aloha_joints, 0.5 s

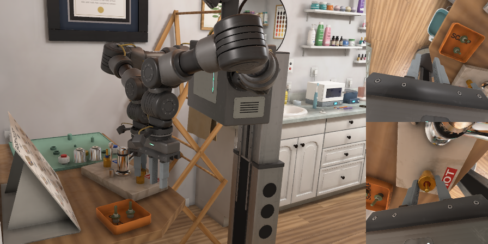R joints 93 -12 -109 98 -71 0 57, 388 66 77, 0 0 -100, -60 -80 0, 36. L joints 118 53 -127 128 -69 4 6, 408 359 161, 0 0 -100, 43 -90 0, 28. Torso joints 784. Base. Camera 662 1221 550, -33 -91 -24, -94 34 3
[2.059, 0.929, -2.223, 2.241, -1.201, 0.074, 0.102, 0.25, 1.628, -0.217, -1.896, 1.715, -1.231, 0.005, 1.000, 0.33, 0.784, 0.000, 0.000, 0.000]

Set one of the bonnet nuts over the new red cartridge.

[2.054, 0.928, -2.224, 2.239, -1.199, 0.070, 0.101, 0.26, 1.617, -0.216, -1.890, 1.708, -1.241, 0.001, 2.070, 0.23, 0.785, 0.000, 0.000, 0.000]
